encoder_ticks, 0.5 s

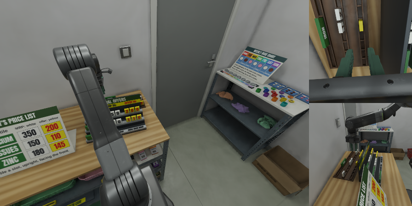R joints -7 52 51 -2 78 -75, 711 9 214, -1 -3 -100, -99 12 1, 26. Torso joints 540. Base. Camera -90 -34 733, 68 -31 -66, -41 -91 0
1966,2641,2630,2026,2931,1191,26,540,0,0,2048

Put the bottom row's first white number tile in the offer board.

2010,2803,2512,2049,2875,1142,26,540,0,0,2048
